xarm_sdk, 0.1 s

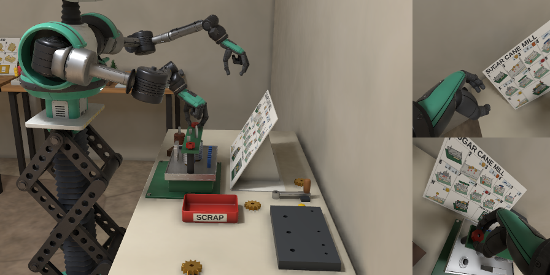R 417 118 183, -1 1 -100, 98 -18 -1, 22, tips 14 23 124, 24 60 125, 6 59 125, -10 43 56, -22 42 51. L 561 349 336, 0 0 -100, -100 1 0, 38, tips 16 -20 124, 24 -73 126, 6 -73 125, -10 -40 66, -22 -40 59. Base. Camera 538 -1519 692, -5 94 -33, 100 5 0
right.set_servo_cartesian([417.3, 117.7, 183.1, -179.6, -0.8, 79.7])
right.set_gripper_position(195)
right.move_thumb(13.6, 22.5, 123.8)
right.move_index(24.0, 60.4, 125.4)
right.move_middle(6.1, 58.6, 124.9)
right.move_ring(-10.2, 43.3, 55.9)
right.move_little(-21.9, 42.0, 51.0)
left.set_servo_cartesian([560.8, 349.2, 335.8, 179.8, -0.1, -90.8])
left.set_gripper_position(335)
left.move_thumb(15.6, -20.1, 124.2)
left.move_index(23.6, -73.1, 125.5)
left.move_middle(6.2, -72.8, 124.9)
left.move_ring(-9.7, -39.9, 66.0)
left.move_little(-21.6, -39.5, 59.1)
base.move(0.0, 0.0, 0.0)

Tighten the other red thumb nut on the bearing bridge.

right.set_servo_cartesian([414.7, 117.7, 182.7, -179.8, -0.1, 62.2])
right.set_gripper_position(65)
right.move_thumb(18.7, 38.6, 119.9)
right.move_index(22.0, 49.8, 121.7)
right.move_middle(5.8, 51.2, 121.8)
right.move_ring(-10.3, 43.5, 55.7)
right.move_little(-21.3, 41.3, 51.9)
left.set_servo_cartesian([560.8, 349.7, 335.9, 179.8, -0.1, -90.8])
left.move_thumb(15.5, -20.2, 124.2)
left.move_index(23.6, -73.2, 125.5)
left.move_ring(-9.7, -39.8, 66.0)
left.move_little(-21.4, -39.5, 59.1)
base.move(0.0, 0.2, 0.0)
